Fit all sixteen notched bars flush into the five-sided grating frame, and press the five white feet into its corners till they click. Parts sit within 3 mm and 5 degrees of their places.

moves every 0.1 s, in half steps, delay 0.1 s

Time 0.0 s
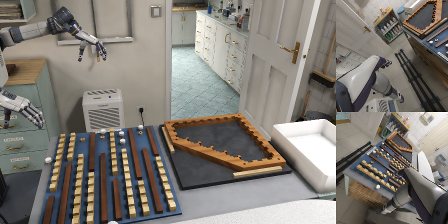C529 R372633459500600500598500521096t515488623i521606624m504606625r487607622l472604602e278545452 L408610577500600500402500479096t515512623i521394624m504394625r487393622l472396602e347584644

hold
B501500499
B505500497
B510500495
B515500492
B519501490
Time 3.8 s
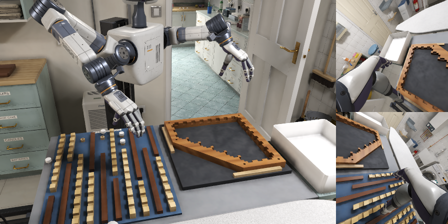C529 R467633456500600500587500450096t515488623i521606624m504606625r487607622l472604602e392545514 L572610521500600500413500549096t515512623i521394624m504394625r487393622l472396602e571584611

B526526481
B523523483
B520520485
B516516487
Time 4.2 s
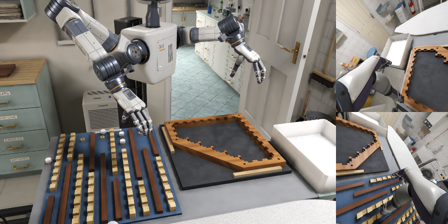C529 R474633460500600500584500445096t515488623i521606624m504606625r487607622l472604602e402545522 L582610518500600500416500554096t515512623i521394624m504394625r487393622l472396602e587584608

B513513490
B509510492
B505506495
B503503498
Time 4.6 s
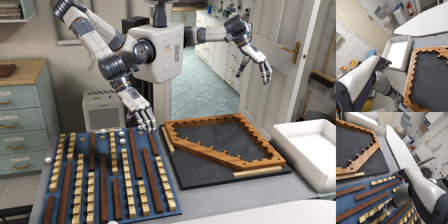C529 R477633461500600500582500443096t515488623i521606624m504606625r487607622l472604602e407545526 L587610516500600500418500557096t515512623i521394624m504394625r487393622l472396602e595584606

hold
hold
hold
hold
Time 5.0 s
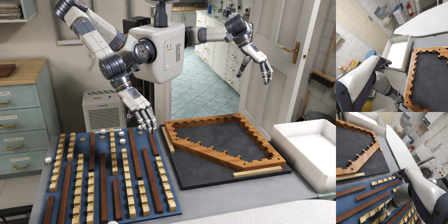C529 R477633461500600500582500442096t515488623i521606624m504606625r487607622l472604602e408545526 L587610515500600500418500557096t515512623i521394624m504394625r487393622l472396602e596584605

hold
Rr500499500
Ri501500500m501500500r500482501l500495503
Ri502500500r501452490l503467506
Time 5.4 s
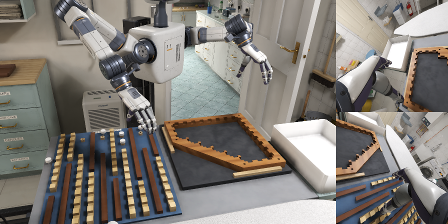C529 R477633462500600500582500442096t515488623i521606624m504606625r487602622l472604603e408545527 L588610516500600500418500557096t515512623i521394624m504394625r487393622l472396602e596584605

Rm502500500r502437461l507440489
Ri502500500r502455449l507442460
Rl502469454
Rr501498480l501494471
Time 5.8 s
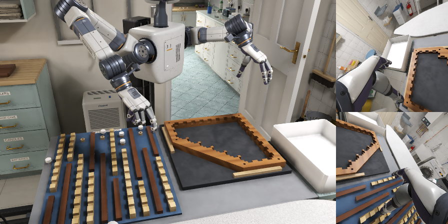C529 R477633462500600500582500442096t515488623i524605624m506606625r490540574l478537572e408545527 L588610516500600500418500557096t515512623i521394624m504394625r487393622l472396602e596584605

hold
Rr500500495l501500498
R502498498500500498500r500500498l501500498
R505494491497502492500
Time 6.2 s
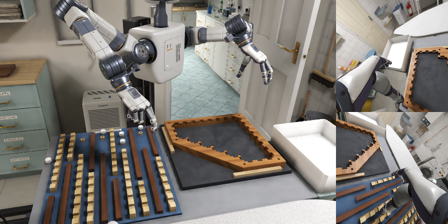C529 R477633461500600500582500442096t515488623i524605624m506606625r490540567l479539562e408545526 L588610516500600500418500557096t515512623i521394624m504394625r487393622l472396602e596584605

R509486480494506485500l500500498
R511478470488508478500e484516503
R513468457483512472500e478520503
R510460446480518465500l500500499e472530504
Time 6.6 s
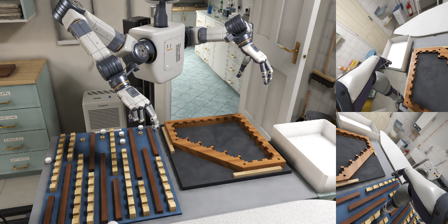C529 R480629455514599493577484438096t515488623i524605624m506606625r490540567l479539560e404549527 L588610516500600500418500557096t515512623i521394624m504394625r487393622l472396602e596584605

R505450432475524459500e464542504
R492444422473530458500e462550502
R478440412470536454500e460558500
R457442406473546456500e461564498
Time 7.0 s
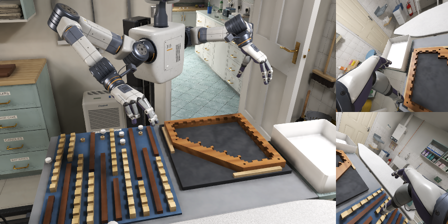C529 R480617439539587470554452431096t515488623i524605624m506606625r490540567l478539560e397559527 L588610516500600500418500557096t515512623i521394624m504394625r487393622l472396602e596584605

R438450405475552457500e465568495
R413462396480566461500e467576493
R397486403488570465500e471584486
R392514420500572472500e479582483
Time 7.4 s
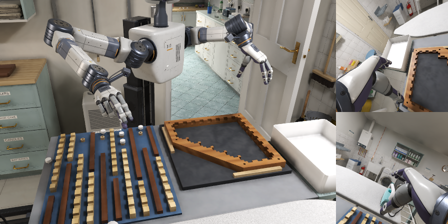C529 R467609421543571445515434426096t515488623i524605624m506606625r490540567l478539560e391569526 L588610516500600500418500557096t515512623i521394624m504394625r487393622l472396602e596584605

R391542436511572480500e486582478
R400568457524568486500e494578475
R413590477537564490500e501578469
R430602495545558493500e509570466
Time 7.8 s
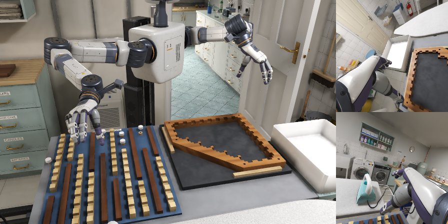C529 R443621409521575438464446423096t515488623i524605624m506606625r490540567l478539560e388589521 L588610516500600500418500557096t515512623i521394624m504394625r487393622l472396602e596584605

R437594500547558490500e518552461
R440578504543560487500e524538458
R445566511538564486500e527534455
R457556521537560488500e528528457
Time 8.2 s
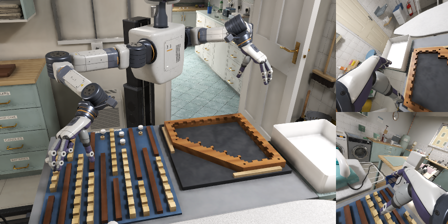C529 R430639410506591458430474433096t515488623i524605624m506606625r490540567l478539560e393599513 L588610516500600500418500557096t515512623i521394624m504394625r487393622l472396602e596584605

R468548529537556490500e530522459 Le500500498
R477538534535550492500e531518463
R485528535532544495500e527510467
R492520536528536498500e526510472
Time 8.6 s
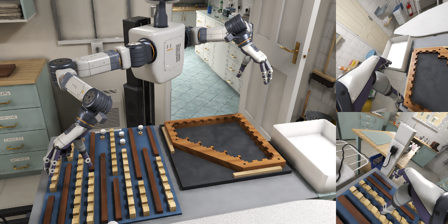C529 R425648418501598481410493457096t515488623i524605624m506606625r490540567l478539560e398603506 L587610515500600500418500557096t515512623i521394624m504394625r487393622l472396602e596584605

R497512533526532498500e522504474
R500506528522526499500e519502481
R502504524518520499500e516502483
R503500518514514500500e512500488
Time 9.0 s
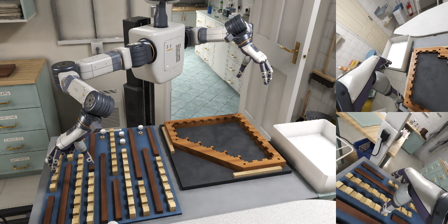C529 R425650425500600496403499474096t515488623i524605624m506606625r490540567l478539560e402603502 L588610516500600500418500557096t515512623i521394624m504394625r487393622l472396602e596584605

R500500510508508501500e507500493
R499500504e504504497
Re500504500
hold
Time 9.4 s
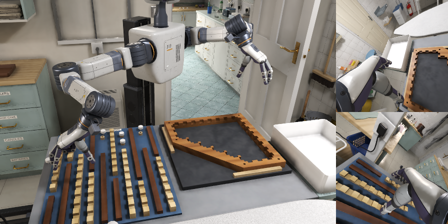C529 R425650426500600500402500478096t515488623i524605624m506606625r490540567l478539560e403604501 L588610516500600500418500557096t515512623i521394624m504394625r487393622l472396602e596584605

hold
hold
Rt500509501i500488501m500491500 L505500521500498500500
R500504500t500512501i500485501m500488500 L513500544500496500500
R500506500t500513501i500487500m500488500 L522500573500494500500e536490563
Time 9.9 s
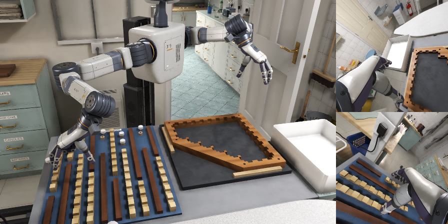C529 R425650426500600500402500478093t515492624i524598626m506602625r490540567l478539560e403604501 L588610518500600500418500557096t515512623i521394624m504394625r487393622l472396602e598585609

R502508502t500512500i500489500m500488500 L527500591500492500500e542480584
R500510502t500513500i500488500m500488500 L531498604500492500500e541484593
R500514500t500512500i500488500m500488500 L532498610500490500500e540502597
R500518500t500512500i500488500m500488500 L534500612502490502500e534508598
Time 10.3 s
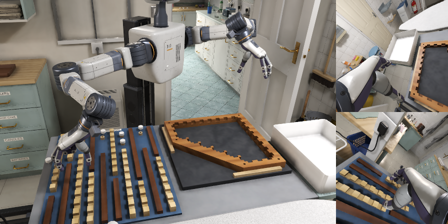C529 R425652426500600500402500478061t515508624i524582626m506586625r490540567l478539560e403604501 L594610537500600499415501552096t515512623i521394624m504394625r487393622l472396602e606583627

R500520500t500511500i500488500m500488500 L534500610502490502500e528510597
R500522500502500500500t500510500i500489500m500488500 L534500610502490502500e519492606
R500522500t500509500i500494500m500490500 L532500610500490500500e510482614
R500522500t500503500i500497500m500495500 L532498610500492500500
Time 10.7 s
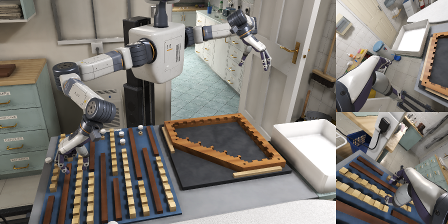C529 R425656426500600500402500478033t515521624i524568626m506571625r490540567l478539560e403604501 L600610559500600500411500546096t515512623i521394624m504394625r487393622l472396602e610582649

R500522500t500503500m500497500 L532498610502492500500
R500520500i500498500 L534500610502490502500
R502520500t501509498i499495499m500495498r500500498l501501498 L531500608502490502500
R500520500t500504499i500498499m500498499r500500499l501500500 L532500610500490500500
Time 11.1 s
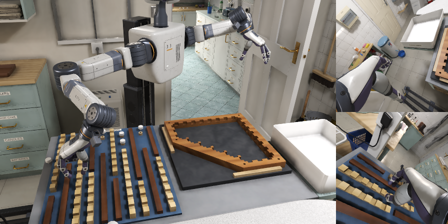C529 R425661426500600501402500478026t515525624i524566626m506567625r490540567l478539560e403604501 L607610582500600499408500540096t515512623i521394624m504394625r487393622l472396602e609585671

R500516500t500501500i500501500m500501500 L532500610500490500500e469518610
R500512500m500502501r500500501l500500501 L531500606502490500500e462514607
R500510500 L530500599502492500500
R500508500i500501500 L522500577500494500500
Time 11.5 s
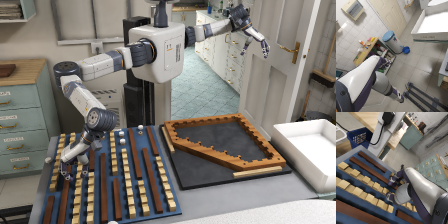C529 R425664426500600500402500478023t515528624i524565625m506566625r490540566l479539560e404604500 L613610604500600500406500534096t515512623i521394624m504394625r487393622l472396602e602589693

R500506500 L517500554500494500500
L509500529
hold
L502500500
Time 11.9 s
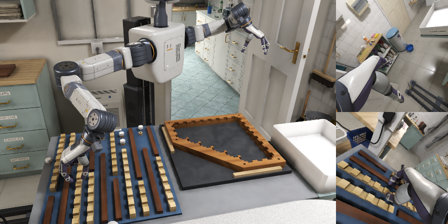C529 R425665427500600500402500478024t515528624i524566625m506566625r490540566l479539560e404604500 L616610614500600499405500531096t515512623i521394624m504394625r487393622l472396602e598591700

hold
hold
R498514502
R498528502
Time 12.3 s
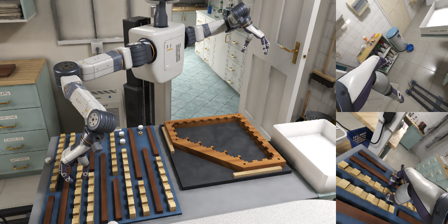C529 R425665426500600500402500478024t515528624i524566625m506566625r490540566l479539560e404604500 L616610614500600500405500531096t515512623i521394624m504394625r487393622l472396602e598591700

R498536502
R500532500t500505500i500496500m500495500
R500520500
R500510500i500496500m500495500
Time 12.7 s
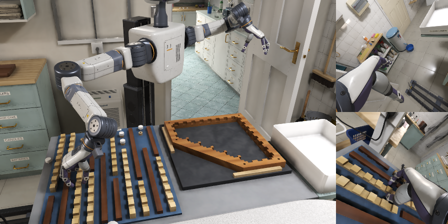C529 R425671427500600501402500478020t515530624i524564625m506564625r490540566l479539560e404603499 L616610614500600500405500531096t515512623i521394624m504394625r487393622l472396602e598591700

R500502500498498500500t499500500i500501500m501500500
Rt500507498i499498499m500497498r500500499l500500499
R500500500500500500500t501514495i499494498m500494497r500500497l500500497
Rt502519493i499491497m499491496l501500497
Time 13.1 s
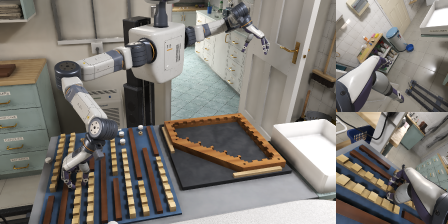C529 R425672427500600500403500477015t515532624i523563625m506562625r490540566l479539559e404603500 L616610614500600500405500531096t515512623i521394624m504394625r487393622l472396602e598591700

Rt502517494r500500497
R500488500i499491497m499491496r500500497l501501498
R500470500l501500498
R509446505500498500500r500500497l500500498
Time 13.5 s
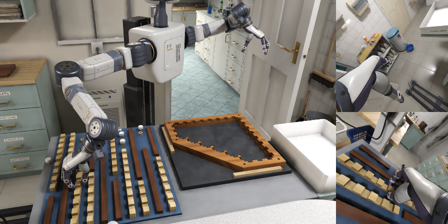C529 R425671427500600500403500478013t515534623i524562625m506562625r490540562l479540556e404603500 L616610614500600500405500531096t515512623i521394624m504394625r487393622l472396602e598591700

R524424510498494500500r500500497l500500498
R548424523498486502500
R576444534497480505500r500501497l500501498 L500500502
R596468543497474505500
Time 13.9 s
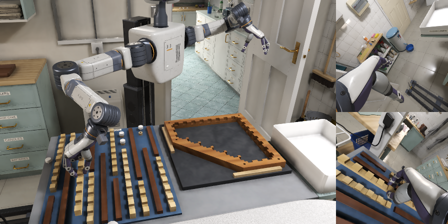C529 R429658429500600499404499473013t515534623i524562625m506561624r490540559l479540554e403603501 L616610614500600500405500531096t515512623i521394624m504394625r487393622l472396602e598591700

R607486548497472505500
R607496550499470504500r500501499l500501499
R605500550499470504500
R604500552496470503500
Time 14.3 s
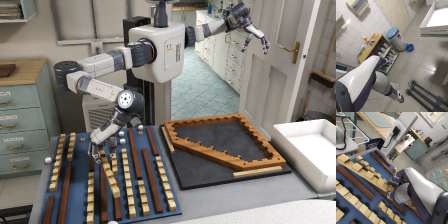C529 R450654438497600496411495455013t515534623i524562625m506561624r490541557l478541552e406602498 L616610614500600500405500531096t515512623i521394624m504394625r487393622l472396602e598591700

R604500554496470503500r499501499l500501499
R602500557496470503500 L500500500
R601500559496470503500
R601500563496468503500
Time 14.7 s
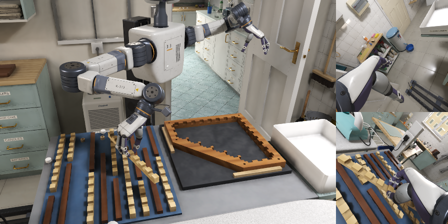C529 R471654449495600492422491438013t515534623i524562625m506561624r490542556l478542551e413601492 L616610614500600500405500531096t515512623i521394624m504394625r487393622l472396602e598591700

R599500565496468503500
R596500566494468503500e573488462 Le500500498
R594500570494466503500e579484465
R593498572494466503500e588484466
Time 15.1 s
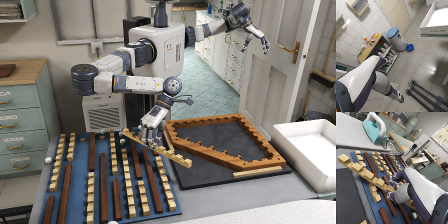C529 R493654464495599486441486420013t515534623i524562625m506561624r490542556l478542551e431599482 L616610614500600500405500531096t515512623i521394624m504394625r487393622l472396602e598591700

R589500575496466503500e593482471
R587500577496466503500e603472475
R586500580494466503500e615470482
R582500582494466501500e616470490
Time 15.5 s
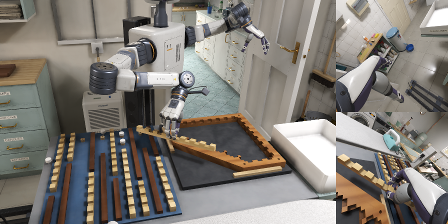C529 R509654477497598482459483410013t515534623i524562625m506561624r490542556l478542551e446596478 L616610614500600500405500531096t515512623i521394624m504394625r487393622l472396602e598591700

R579500587494466501500e619470497
R577498589494464501500e625470508
R573500590494464501500e624474519
R569500592494464501500e624474529
